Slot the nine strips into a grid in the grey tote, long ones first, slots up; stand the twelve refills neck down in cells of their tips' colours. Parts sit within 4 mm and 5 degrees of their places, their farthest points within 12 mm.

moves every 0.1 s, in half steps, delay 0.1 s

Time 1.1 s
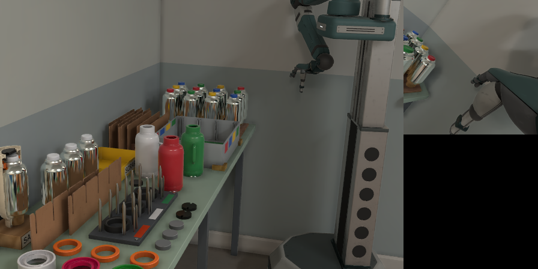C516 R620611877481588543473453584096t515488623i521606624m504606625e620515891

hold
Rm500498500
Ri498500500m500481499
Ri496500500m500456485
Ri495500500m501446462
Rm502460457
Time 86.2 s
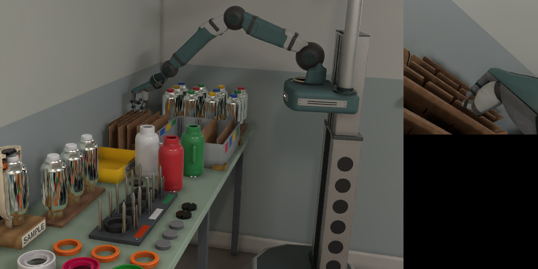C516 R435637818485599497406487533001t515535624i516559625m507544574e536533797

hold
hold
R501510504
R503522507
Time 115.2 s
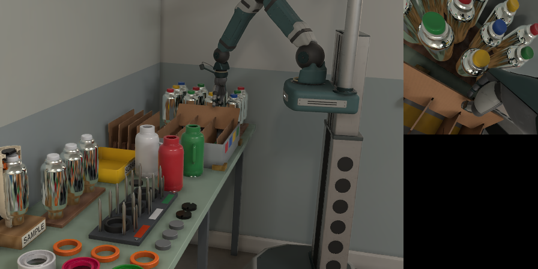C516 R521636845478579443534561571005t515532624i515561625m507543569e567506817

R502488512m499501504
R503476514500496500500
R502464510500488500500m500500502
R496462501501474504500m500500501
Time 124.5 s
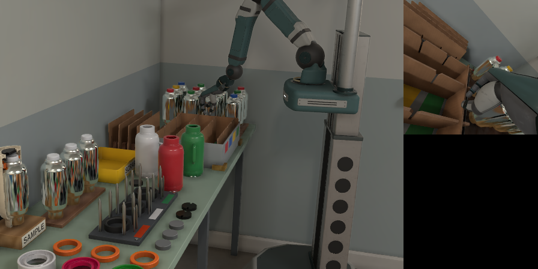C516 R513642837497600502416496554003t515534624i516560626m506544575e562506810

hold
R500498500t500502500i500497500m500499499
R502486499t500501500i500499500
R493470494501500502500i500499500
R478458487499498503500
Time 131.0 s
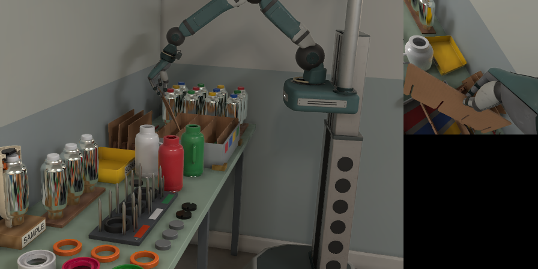C516 R467610771533594510407534485000t515541624i517553625m506544563e552506776

R534516419509454478500
R533518422507454480500
R533518423507454480500
R533518423507452480500
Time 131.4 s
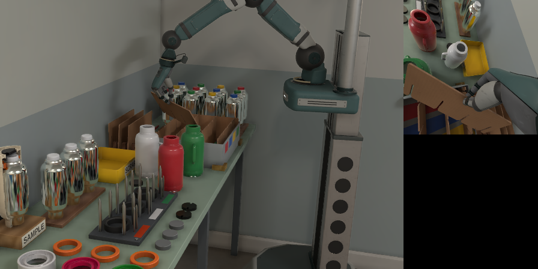C516 R475614755541587529424550458000t515541624i517553625m506544563e550510768

R532518426506452483500
R532520432505452485500
R532520437505452490500
R530518444504456492500
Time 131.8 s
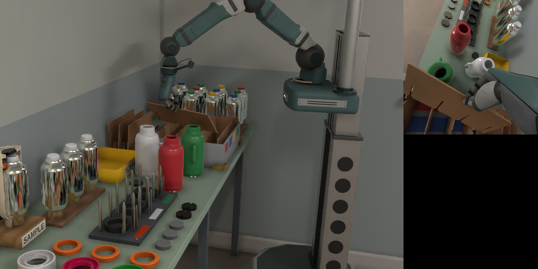C516 R482618740535581547450559436000t515541624i517553625m506544563e548514759

R525514452502462493500
R518512463502470495500
R512508476501480497500
R508504486499488498500
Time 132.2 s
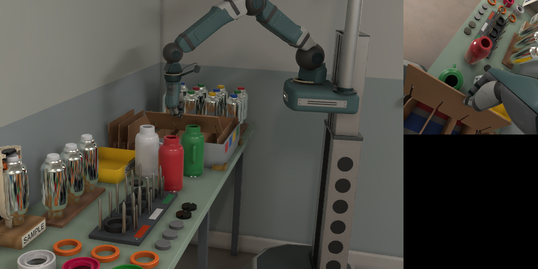C516 R486620732526579556469561428000t515541624i517553625m506544563e549516753

hold
hold
Rt506531484m500501500
hold
hold
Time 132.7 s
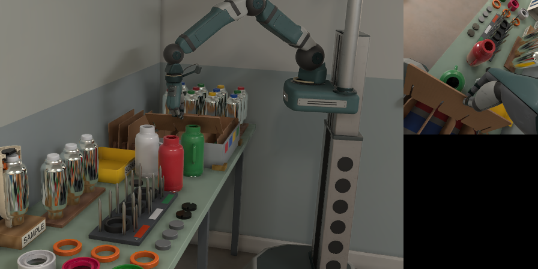C516 R486620732525579556470562427000t515541624i517553625m506545563e549516753

R500500500500500500500
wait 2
R505498509499502503500
R509500518498502507500
R510508520
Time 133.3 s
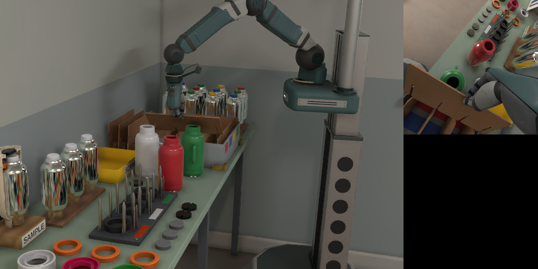C516 R487620733524579556469561427000t515541624i517553625m506545563e550514754

R506518515
R502520512500500500500
R503518514
R504516516
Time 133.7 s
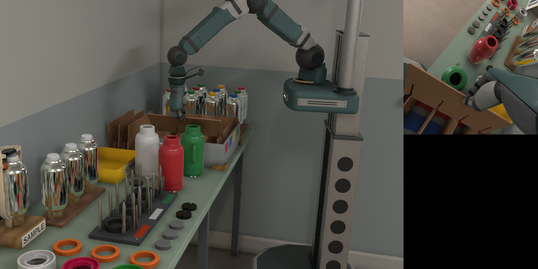C516 R488624736523580555468560427000t515541624i517553625m506545563e549514755

R504514518
R506512521
R509510529
R509508535
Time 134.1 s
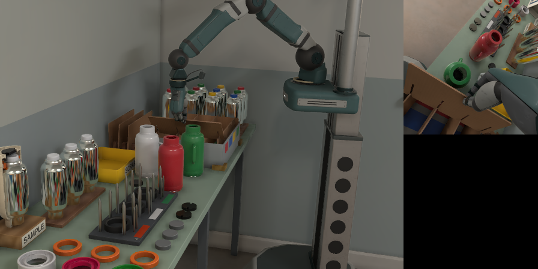C516 R489627740523580555468560427000t515541624i517553625m506545563e549513757

R509508535
R507514523
R504520511
R501524502
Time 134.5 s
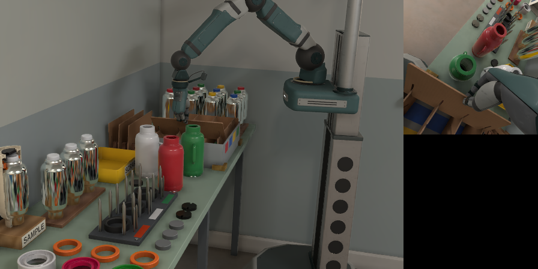C516 R490630746523580555468560427000t515541624i517553625m506545563e549513759

R499522498
R500522496
R500520496
R499512496
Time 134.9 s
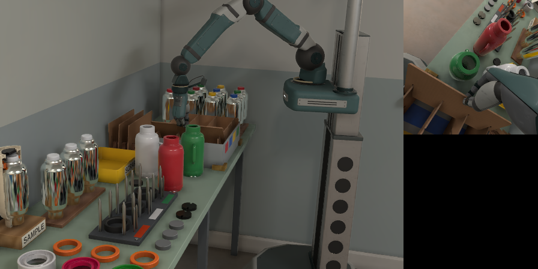C516 R490634746523580555468560427000t515541624i517553625m506545563e547516758

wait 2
Rt505524489i504476488
Rt502509497i501492497
Rt500499500i500501500
Rt500497500i500503500
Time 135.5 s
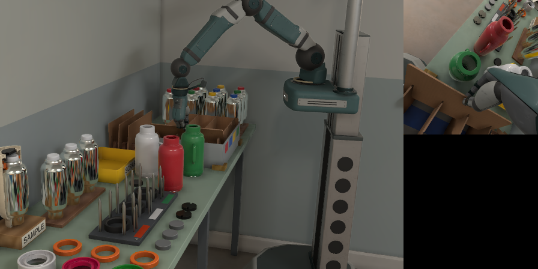C516 R490635746523580555468560427000t515540624i517554626m506545563e546516758

Rt500495500i500505500
Rt500495500i499506500m500498503
Rm500499504
Ri499502500m500500505
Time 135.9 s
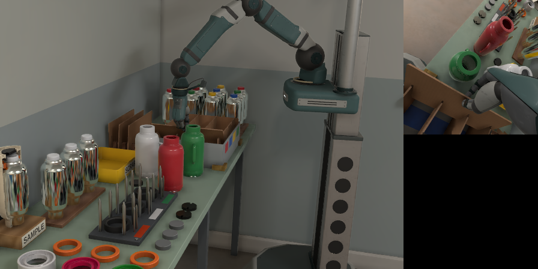C516 R490635746523580555468560427002t515535624i516559625m506544565e546516758

R500498500m500500504
R497492493m500498505
R497482486500502500500m500498504
R498468488500508500500m500499503
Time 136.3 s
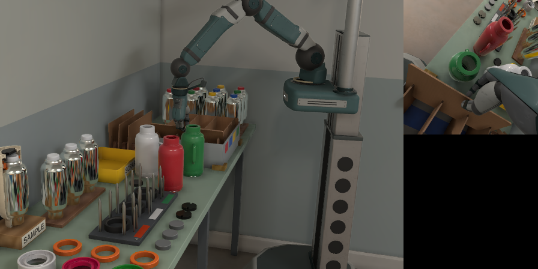C516 R490634745523580555468560427003t515534624i516561626m506543571e547516758

R496460495499516503500
R499468509496530508500m500501502
R504482522496542512500
R504492528493548515500
